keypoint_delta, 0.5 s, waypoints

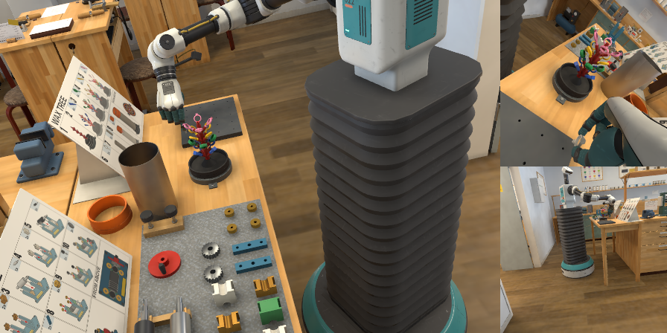R -327 733 1211, 0 100 -1, 15 -1 -99, 8, tips 15 30 125, 16 61 125, 6 44 69, -10 41 61, -21 40 55. Base. Camera 1657, -10 60 79, 99 16 0

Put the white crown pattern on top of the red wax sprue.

R506395402512497506513499522t501505499i500497499m500500500r500500500l500500500 B500500500
